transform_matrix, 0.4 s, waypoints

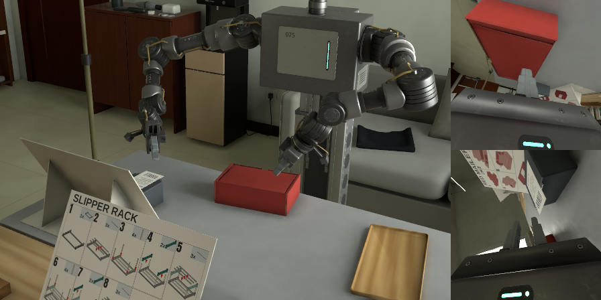R 532 -370 889, 76 61 -22, -18 -14 -97, 24. L 479 51 896, -3 -58 -81, 100 4 -7, 0. Base. Camera 2063 701 1684, -82 -43 -39, -47 88 1
right matrix: 0.628 -0.176 0.758 0.532 -0.778 -0.140 0.612 -0.370 -0.002 -0.974 -0.225 0.889; gripper: 0.024
left matrix: -0.071 0.997 -0.032 0.479 0.814 0.039 -0.579 0.051 -0.576 -0.067 -0.815 0.896; gripper: 0.000
base: 0.000 0.000 0.000

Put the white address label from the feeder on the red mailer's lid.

right matrix: 0.628 -0.176 0.758 0.553 -0.778 -0.140 0.612 -0.369 -0.002 -0.974 -0.225 0.843
left matrix: -0.071 0.997 -0.032 0.479 0.815 0.040 -0.578 0.052 -0.575 -0.067 -0.815 0.895
